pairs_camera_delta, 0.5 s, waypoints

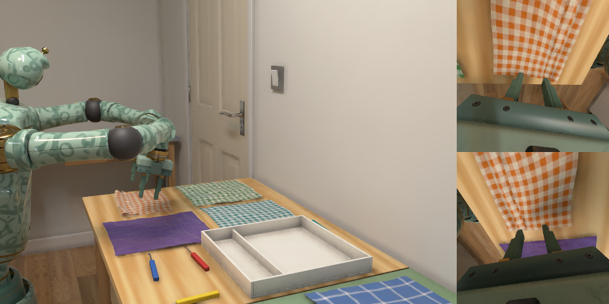R -257 138 1554, -21 97 12, 92 15 35, 38. L -323 96 1752, -21 97 12, -92 -16 -36, 38. Base. Camera 521, -1 -98 -21

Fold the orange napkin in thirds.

R: position x=-6 y=+45 z=+5 rotation rx=+5.2 ry=+2.5 rz=-11.6 | L: position x=-7 y=+45 z=+5 rotation rx=+5.2 ry=+2.6 rz=-11.6 | base forward=+0 left=+0 turn_left=+0.0
